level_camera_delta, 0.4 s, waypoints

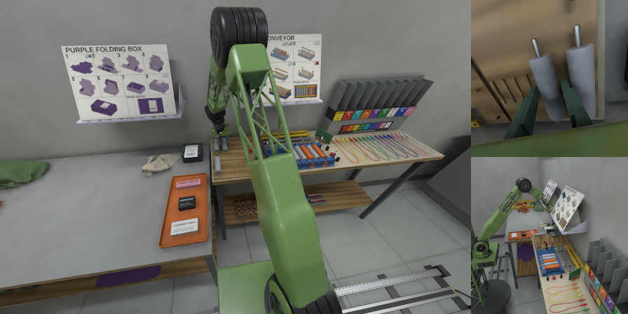R -70 615 807, 17 99 3, -98 17 -13, 40. Base. Camera 627, 0 66 75, 100 0 0

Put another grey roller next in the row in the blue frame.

R500500500500500500481 B500500500
